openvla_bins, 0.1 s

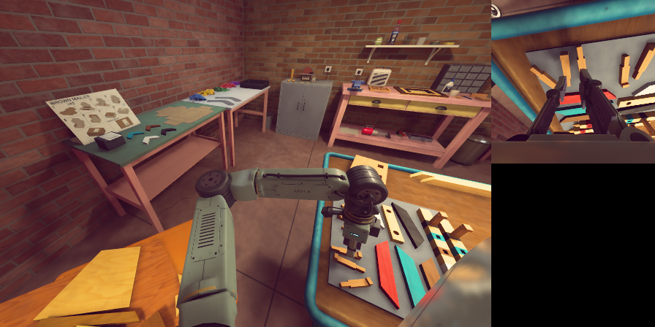R 318 252 491, 22 83 51, 54 -54 64, 22. Base. Head -29 36. Camera 577, 0 -81 -58

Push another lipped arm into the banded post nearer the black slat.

127 136 130 124 124 125 47 128 128 128 128 128
